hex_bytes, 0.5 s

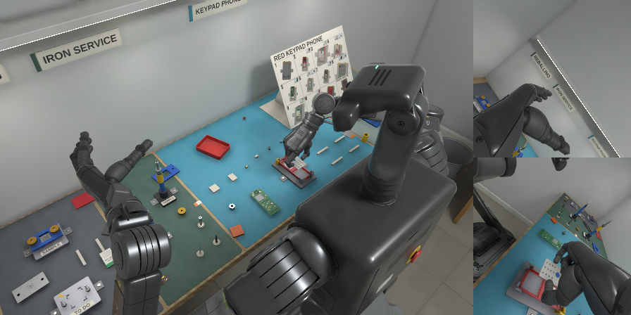R 211 869 832, -1 100 -4, -77 -3 -64, 23, tips 16 20 107, 17 72 108, 6 45 62, -10 42 56, -22 42 50. L -219 444 477, 12 -7 99, 99 0 -12, 96, tips 15 12 123, 21 -106 124, 4 -106 125, -13 -107 122, -28 -104 102. Base. Camera 1743, 1 71 70, 100 -1 0

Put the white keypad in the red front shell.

8457689D07EC814814EB3800800800800800800800800800800800800800800800801805805800800800000800800800800800800800800800800800800800800800800800800
